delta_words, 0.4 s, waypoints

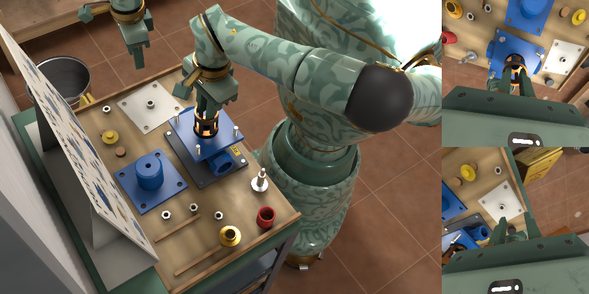R -158 754 714, 1 100 1, -38 0 92, 37. L 3 735 550, -5 100 -3, -64 -1 77, 17. Base. Camera 898, 4 84 53, 100 -4 0

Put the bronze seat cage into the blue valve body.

R right 0 L down 29 open 7 B500500500
